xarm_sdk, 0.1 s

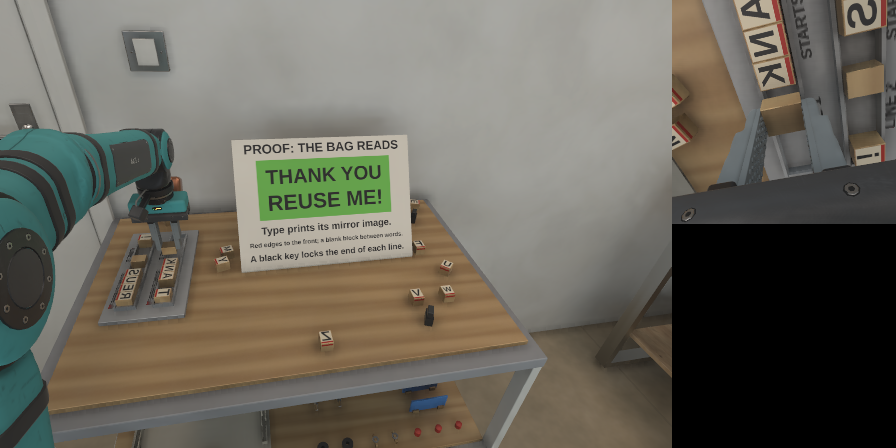R 793 55 76, 0 0 -100, -9 100 0, 29. Camera 47 -225 631, 82 -11 -56, -9 -99 5
arm.set_servo_cartesian([792.8, 54.7, 76.5, -179.8, -0.1, -174.7])
arm.set_gripper_position(224)

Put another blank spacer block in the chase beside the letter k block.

arm.set_servo_cartesian([791.6, 54.4, 71.1, -179.7, -0.1, -174.7])
arm.set_gripper_position(154)
